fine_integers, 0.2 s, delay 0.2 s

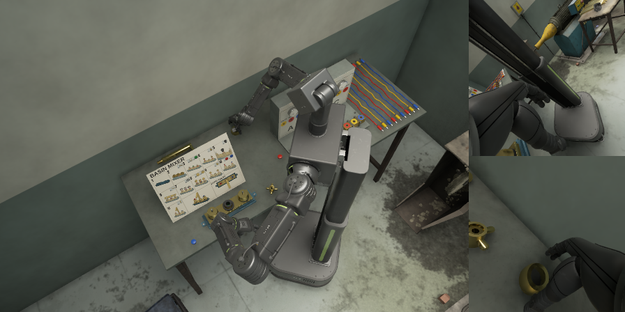R 488 -328 45, 0 1 -100, 78 -62 0, 81, tips 12 -7 104, 20 86 105, 5 86 105, -9 34 55, -18 33 50. L 261 281 141, 0 0 -100, 86 51 0, 62, tips 13 -2 105, 20 -77 106, 5 -77 106, -8 -34 55, -18 -33 50. Base. Camera 57 791 1692, 20 -49 -85, -96 -26 -8
48754,-32792,4469,-28284,-13591,-66,8051,1239,-743,10414,1997,8561,10539,515,8575,10517,-855,3366,5522,-1809,3297,4988,26142,28109,14104,15541,27300,-28,6192,1262,-212,10466,2033,-7657,10580,525,-7670,10572,-839,-3422,5510,-1813,-3269,5004,0,0,0

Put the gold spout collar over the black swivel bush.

48877,-32914,4508,-28284,-13591,-62,8031,1242,-730,10451,1991,8515,10536,519,8610,10541,-858,3367,5487,-1751,3311,4947,26126,27965,14159,15545,27303,-17,6214,1265,-194,10463,2037,-7723,10550,521,-7660,10571,-841,-3428,5448,-1791,-3272,5008,-1,4,2
